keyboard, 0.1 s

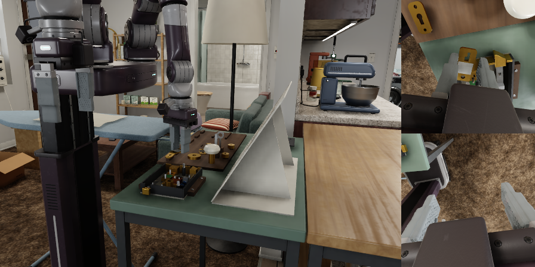R -233 103 565, 1 100 1, -20 1 -98, 94. L -58 279 916, 0 100 1, 78 1 -63, 29. Base. Camera 352, 0 25 97, 100 -1 0

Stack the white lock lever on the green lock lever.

R> s1 L> a5 f1 s20 q5 x29
